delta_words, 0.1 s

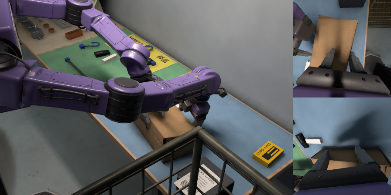R 151 780 914, -14 95 28, 44 31 -84, 80. L 28 727 863, 29 93 -23, -86 14 -49, 47. Base. Camera 1632, 0 60 80, 100 -1 0

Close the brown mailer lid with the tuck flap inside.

R down 1 tipaway 0 L left 1 down 7 near 2 tipnear 1 cw 1 tipleft 3 open 5 B500500500
